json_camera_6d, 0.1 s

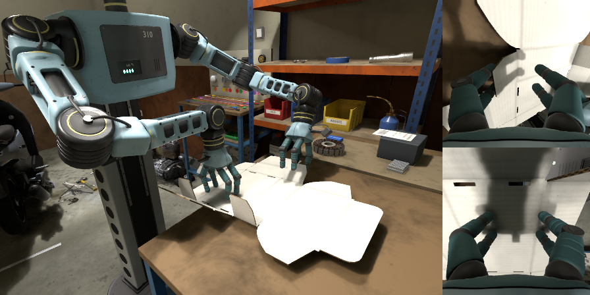R 0 125 711, 15 94 30, -71 -11 69, 69, tips 19 -43 131, 19 42 131, -19 43 131, -19 -43 131. L 224 58 729, -20 98 -4, -67 -17 -72, 59, tips 18 37 131, 19 -38 131, -19 -38 131, -19 37 131. Base. Camera 1257, -6 -92 -39
{"right": {"position": [0.000, 0.125, 0.711], "rotation": [-0.688, 0.316, -0.654, -0.711, -0.111, 0.694], "gripper": 0.069, "thumb": [0.019, -0.043, 0.131], "index": [0.019, 0.042, 0.131], "middle": [-0.019, 0.043, 0.131], "ring": [-0.019, -0.043, 0.131]}, "left": {"position": [0.224, 0.058, 0.729], "rotation": [0.712, 0.114, -0.693, -0.674, -0.167, -0.719], "gripper": 0.059, "thumb": [0.018, 0.037, 0.131], "index": [0.019, -0.038, 0.131], "middle": [-0.019, -0.038, 0.131], "ring": [-0.019, 0.037, 0.131]}, "base": [0.000, 0.000, 0.000]}

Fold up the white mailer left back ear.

{"right": {"position": [0.001, 0.132, 0.713], "rotation": [-0.687, 0.320, -0.652, -0.722, -0.203, 0.662], "gripper": 0.072, "thumb": [0.019, -0.043, 0.131], "index": [0.019, 0.046, 0.131], "middle": [-0.019, 0.044, 0.132], "ring": [-0.019, -0.043, 0.131]}, "left": {"position": [0.216, 0.054, 0.711], "rotation": [0.722, 0.206, -0.660, -0.642, -0.155, -0.751], "gripper": 0.057, "thumb": [0.018, 0.037, 0.131], "index": [0.019, -0.036, 0.132], "middle": [-0.019, -0.037, 0.132], "ring": [-0.019, 0.037, 0.131]}, "base": [0.000, 0.000, 0.000]}
